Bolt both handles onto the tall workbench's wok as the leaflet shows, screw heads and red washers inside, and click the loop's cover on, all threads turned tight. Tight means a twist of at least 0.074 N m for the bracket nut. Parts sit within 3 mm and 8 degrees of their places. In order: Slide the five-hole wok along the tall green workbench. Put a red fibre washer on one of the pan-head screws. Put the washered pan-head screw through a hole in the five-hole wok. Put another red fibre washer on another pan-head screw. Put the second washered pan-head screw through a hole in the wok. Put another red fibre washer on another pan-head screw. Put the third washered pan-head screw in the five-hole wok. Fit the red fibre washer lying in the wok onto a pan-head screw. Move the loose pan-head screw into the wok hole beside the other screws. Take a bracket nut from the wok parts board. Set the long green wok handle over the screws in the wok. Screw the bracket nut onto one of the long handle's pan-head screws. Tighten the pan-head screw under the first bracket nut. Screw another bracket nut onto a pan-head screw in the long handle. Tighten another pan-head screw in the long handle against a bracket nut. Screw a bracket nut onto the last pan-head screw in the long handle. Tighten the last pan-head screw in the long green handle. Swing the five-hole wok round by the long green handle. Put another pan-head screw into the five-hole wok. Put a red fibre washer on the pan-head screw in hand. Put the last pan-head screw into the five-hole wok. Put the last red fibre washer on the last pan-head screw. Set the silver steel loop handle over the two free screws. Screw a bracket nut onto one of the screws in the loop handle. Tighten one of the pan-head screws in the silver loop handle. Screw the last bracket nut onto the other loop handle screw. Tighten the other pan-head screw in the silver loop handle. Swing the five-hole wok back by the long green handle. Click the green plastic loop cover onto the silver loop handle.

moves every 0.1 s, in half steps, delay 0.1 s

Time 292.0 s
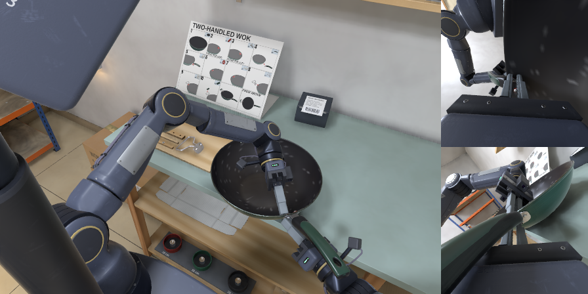C542 R538667366447497584571554546007e592615264 L537665368514538408512591539008e463606401

hold
R496496503 L495502493
R498498498500500500503 L493500497500502500510
L494500499500502500505
hold
R500498498 L496500499
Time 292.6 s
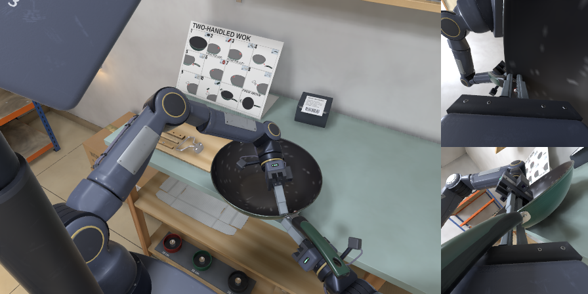C542 R538667366447497585571554546007e592615264 L537665368514537408512591539015e463606401

hold
hold
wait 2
R496498499500500500490
L498498498497496507500
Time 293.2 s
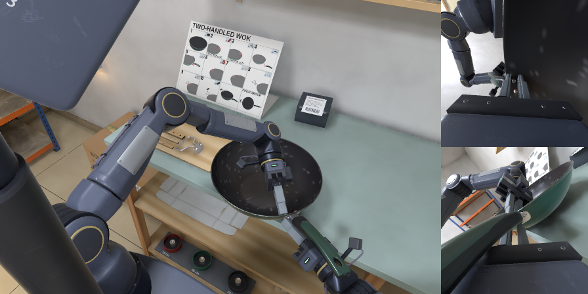C542 R538667366447497585571554546010e592614264 L537665368514537408512591539013e463606401

L498496500487482543500
L498492500478468581500
L498492500471460601500
L500492498468460603500
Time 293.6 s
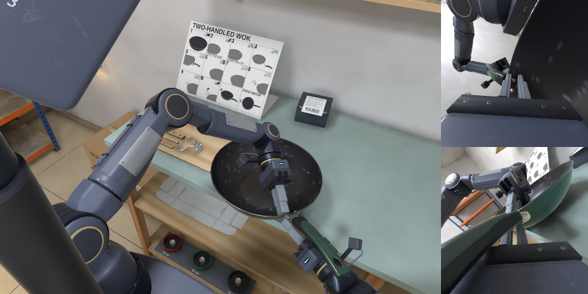C542 R538667366447497585571554546007e592615264 L537664368515533407472592528013e464605400

L500494498468458605500
L502494498468458607500
L502494500468460605500
L504496501468460605497
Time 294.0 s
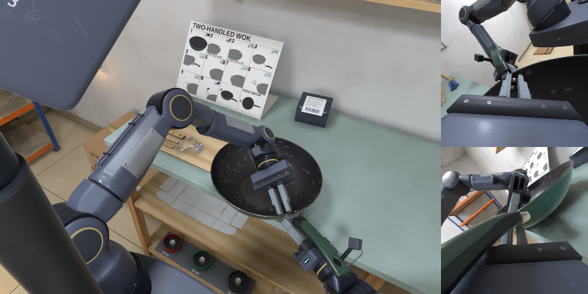C542 R538667366447497585571554546007e592615264 L538663368522524405413549492013e466604398

L504496501468458605500
L504498501471462597500
L500500500481476562500
L498498500492490526500
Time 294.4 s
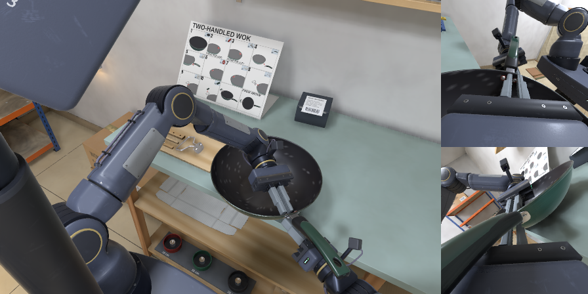C542 R538667366447497585571554546007e592615264 L539663368531522408410477464010e467599396

hold
hold
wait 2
L497500496
hold
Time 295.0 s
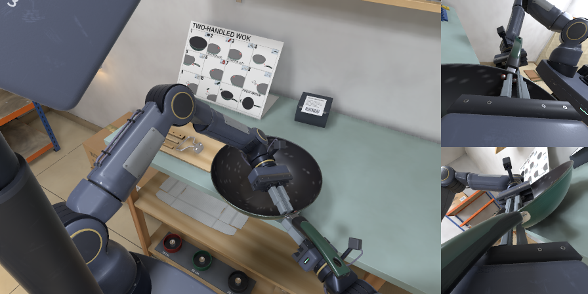C542 R538667366447497585571554546007e592615264 L539663368532522408412472462010e467598396

R497496505 L499502492
R495494507 L500502490
R493494507 L500502490
L500502490500502500490
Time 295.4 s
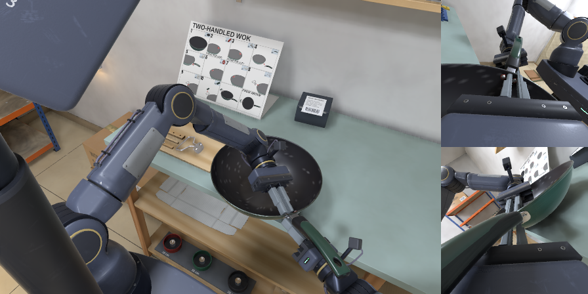C542 R538667366447498585571554546007e592614264 L539663368533522408412472462010e467598396

hold
hold
hold
hold
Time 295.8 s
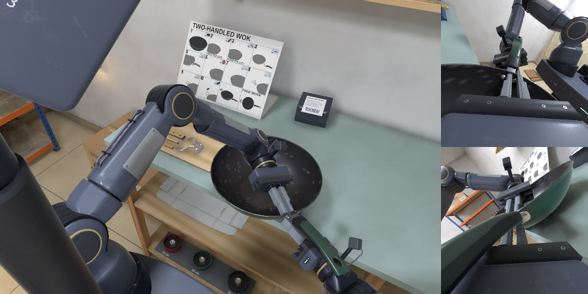C542 R538667366447498585571554546007e592614264 L539663368532522408412472463010e467599396

hold
hold
R493494507
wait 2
R493496507506504487500 L500502488505506483500
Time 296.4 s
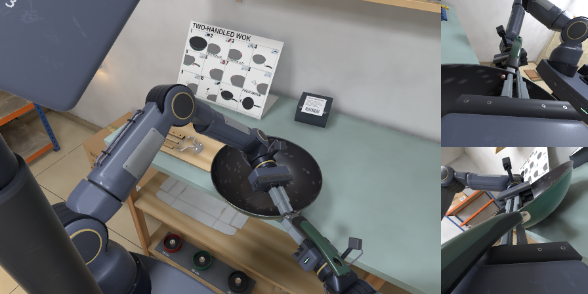C542 R538667366447498585571554546007e592614264 L539663368532522408412472462008e467598396

R496496509510510474500 L498502488510512466500
R496496509512512467500 L498502488512518455500
R495496507512512467500e497532472 L498502488513518457500
R495494507508508478500 L500502488507512470500
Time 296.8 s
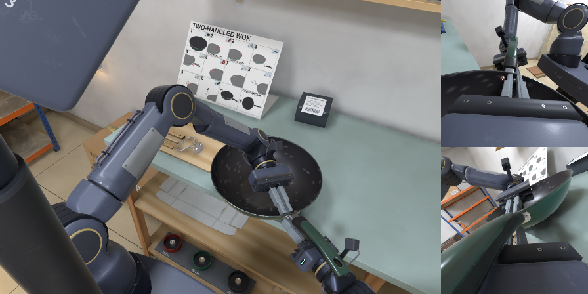C542 R538667366451501587580541544007e592616260 L539663368530522407406491468008e467600397

R493494505503502493500
R493494505498494511500
R491494506492490526500
R491494506490488534500 L500500488500500500500
